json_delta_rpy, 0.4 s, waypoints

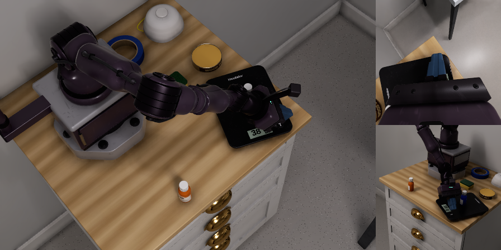R 330 325 65, 32 62 -72, 89 -46 0, 0. Camera 726 -239 1197, -41 29 -87, 65 76 -6

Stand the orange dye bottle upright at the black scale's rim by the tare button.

{"arm": {"position": {"x": -1.3, "y": -16.2, "z": 34.2}, "rotation": {"roll": 0.0, "pitch": 0.0, "yaw": -1.8}, "grip": 0.53}}
